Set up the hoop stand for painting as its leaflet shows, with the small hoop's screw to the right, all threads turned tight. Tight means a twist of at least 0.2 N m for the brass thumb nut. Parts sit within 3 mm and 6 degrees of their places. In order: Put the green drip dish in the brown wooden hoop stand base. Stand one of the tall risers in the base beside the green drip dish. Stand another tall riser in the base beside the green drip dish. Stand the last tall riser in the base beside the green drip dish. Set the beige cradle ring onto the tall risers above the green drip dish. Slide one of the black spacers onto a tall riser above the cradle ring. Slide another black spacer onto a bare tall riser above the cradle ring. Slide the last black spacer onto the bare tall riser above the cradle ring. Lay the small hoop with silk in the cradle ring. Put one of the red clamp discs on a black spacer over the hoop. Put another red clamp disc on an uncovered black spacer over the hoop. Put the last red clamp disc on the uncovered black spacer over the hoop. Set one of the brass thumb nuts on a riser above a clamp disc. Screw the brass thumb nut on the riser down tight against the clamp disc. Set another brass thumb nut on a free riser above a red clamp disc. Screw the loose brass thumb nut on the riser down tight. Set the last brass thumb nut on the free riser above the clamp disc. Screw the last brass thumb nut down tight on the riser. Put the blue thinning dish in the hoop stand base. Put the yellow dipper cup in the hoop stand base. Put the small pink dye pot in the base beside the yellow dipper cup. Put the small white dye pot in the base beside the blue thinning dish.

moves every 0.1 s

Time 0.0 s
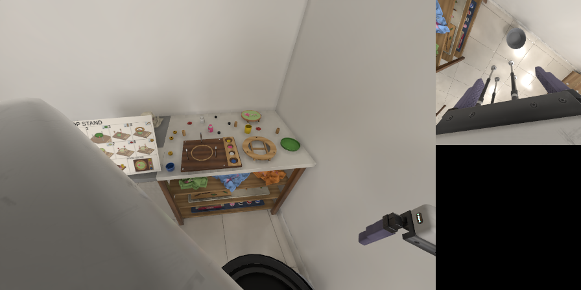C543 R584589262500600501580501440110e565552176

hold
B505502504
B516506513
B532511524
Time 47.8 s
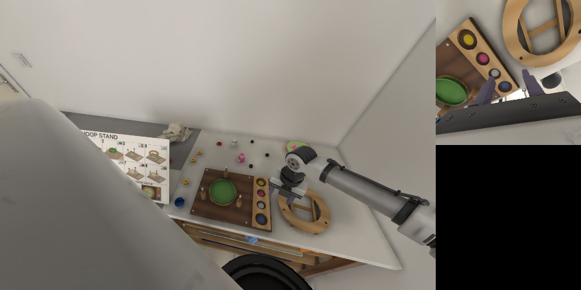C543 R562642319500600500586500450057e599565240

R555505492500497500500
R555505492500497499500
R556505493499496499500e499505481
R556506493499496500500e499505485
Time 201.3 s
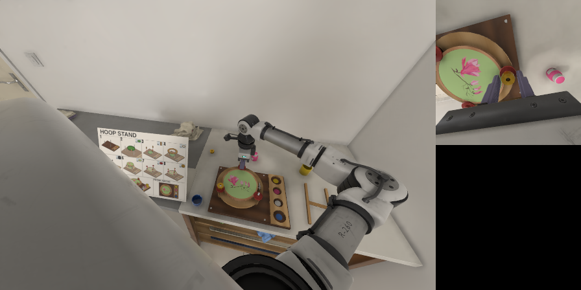C543 R527642362500600500509500600035e585579293

R500500500500439499500
R500499500499440499500e500498500
R500500500499440500500
R500500500499439500500e500501500
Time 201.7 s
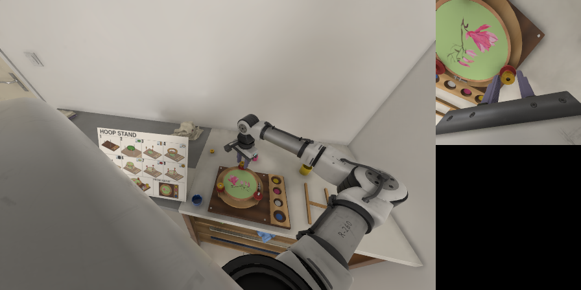C543 R527642362500600500432500573035e585579293

R500500500499439500500
R500500500499439500500e500499500
R500500500499439500500
R500500500500439500500e500501500
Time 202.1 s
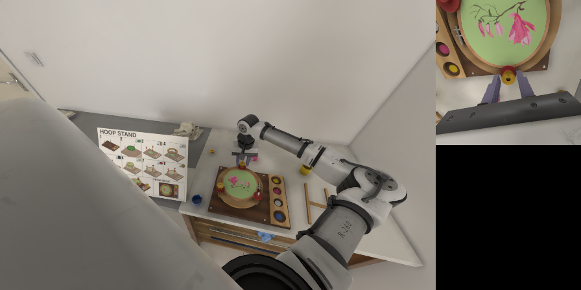C543 R527642362500600500400500497035e585580293

R500500500500452500465
R500500500500475500500
hold
R500500500500499500500
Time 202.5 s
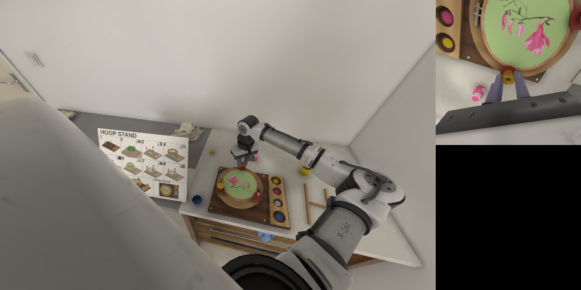C543 R527643362500600500406500465024e586581293

hold
hold
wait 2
R500500500500522500500e499497501
R500500500500544500500
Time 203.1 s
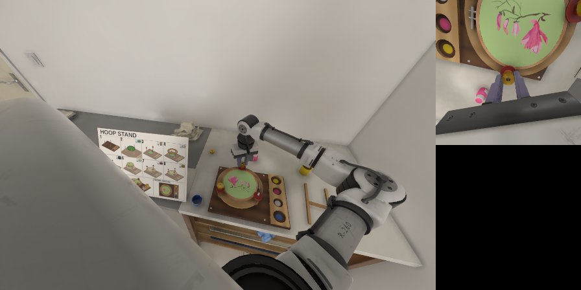C543 R527642362500600500402500483024e586580293

R500500500501556500500e500498500
R500500500501556500500
R500500500501556500500e500499500
R500500500501556500500
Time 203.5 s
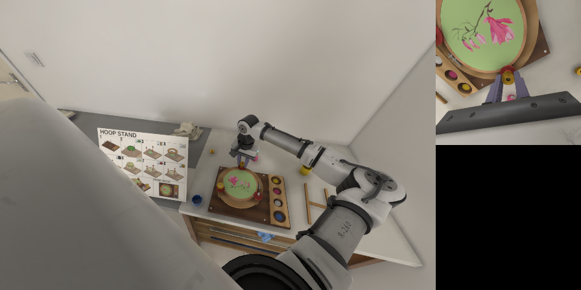C543 R527642362500600500418500557024e585580293

R500500500501557500500e500498500
R500500500501554500500
R500500500501542500500e499496501
R500500500501528500500
